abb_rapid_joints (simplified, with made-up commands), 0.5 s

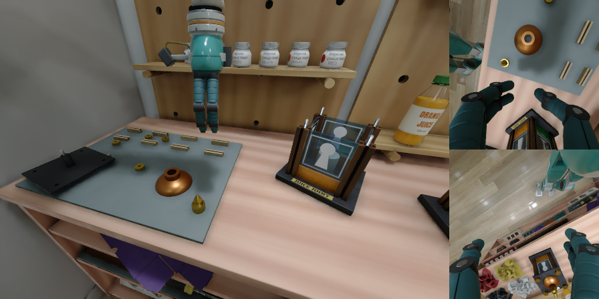R joints 112 108 -75 133 121 -97 -39, 269 -326 386, 0 0 -100, 0 100 0, 126, tips 0 -75 146, 12 74 147, -12 74 147. L joints 67 84 -62 117 -86 81 92, 379 314 185, -5 -4 -100, 73 68 -7, 32, tips 0 25 145, 12 -24 147, -12 -24 147. Torso joints 480. Base. Head 45 32. Camera 171 63 317, 60 60 -53, 71 -71 0
T_ROB_R: MoveAbsJ [112.1,108.3,-75.3,133.0,121.5,-97.5,-39.2], v10, fine, tool0;
T_ROB_R: g_MoveTo 126.1;
T_ROB_R: Set_thumb [0.0,-74.9,145.6];
T_ROB_R: Set_index [11.5,73.6,146.7];
T_ROB_R: Set_middle [-11.5,73.6,146.7];
T_ROB_L: MoveAbsJ [66.9,84.3,-62.0,117.3,-86.2,81.3,91.5], v10, fine, tool0;
T_ROB_L: g_MoveTo 32.1;
T_ROB_L: Set_thumb [0.0,25.1,145.3];
T_ROB_L: Set_index [11.5,-24.0,146.9];
T_ROB_L: Set_middle [-11.5,-24.2,146.8];
Set_torso [480.5];
Set_base [0.0,0.0,0.0];
Set_head [45.0,32.0];

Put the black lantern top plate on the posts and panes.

T_ROB_L: MoveAbsJ [54.0,105.8,-63.0,123.6,-82.0,66.1,94.2], v300, fine, tool0;
T_ROB_L: g_MoveTo 31.9;
T_ROB_L: Set_thumb [0.0,25.2,145.3];
T_ROB_L: Set_index [11.5,-24.1,146.8];
T_ROB_L: Set_middle [-11.5,-24.6,146.8];
Set_head [44.8,32.0];
